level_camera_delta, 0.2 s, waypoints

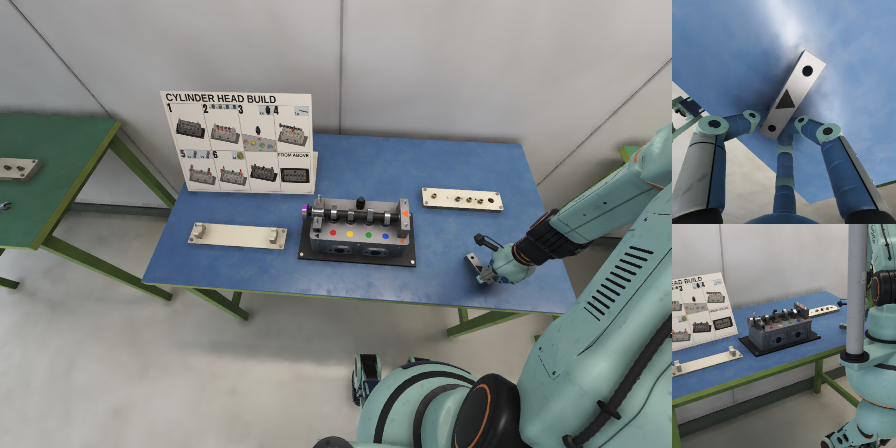R 422 712 234, -1 100 -1, 92 1 38, 10, tips 0 -28 146, 4 4 143, -3 4 145. Base. Camera 736, 0 87 49, 100 0 0

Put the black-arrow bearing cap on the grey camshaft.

R485467497500483500504t500522491i480487483m522486482 B500500500
